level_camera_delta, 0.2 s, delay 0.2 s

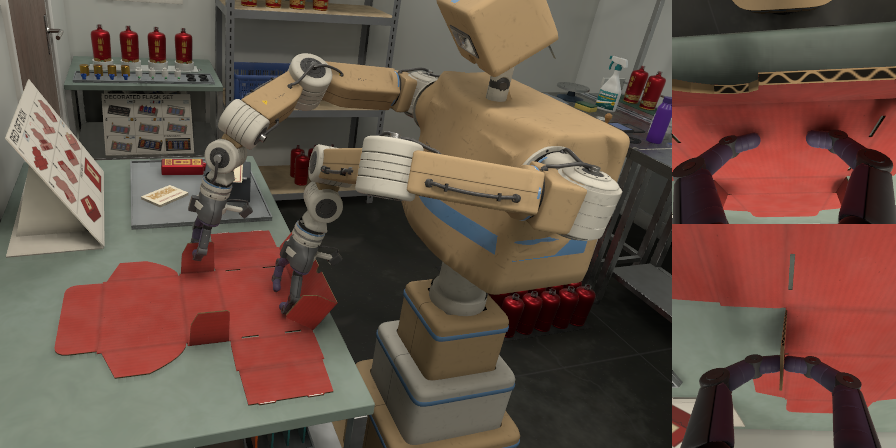R -236 640 1000, -26 96 -8, 29 0 -96, 0, tips 0 -9 129, 0 6 130. L -51 682 922, -30 95 -8, 29 1 -96, 47, tips 0 31 130, 0 -32 130. Base. Camera 685, 5 47 88, 100 -10 0

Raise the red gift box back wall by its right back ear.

R510493503499500497500t500511493i500483489 L501511500499500499505t500499503i500495505 B500500500
